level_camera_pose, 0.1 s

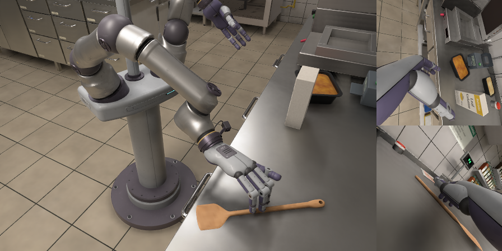R 135 551 398, 27 86 -44, 53 -51 -67, 0, tips 71 105 88, 27 98 126, 6 103 133, -16 97 127. L 172 347 934, 49 39 -78, -46 -64 -61, 106, tips 17 12 136, 28 -115 137, 5 -116 138, -18 -116 134. Camera 549, -1 63 78, 100 2 0
R534638350527586456553449433000t500500500i500500500m500500500r500500500 L543587483549539422454436439106t500500500i500500500m500500500r500500500

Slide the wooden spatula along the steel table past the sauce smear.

R533639350
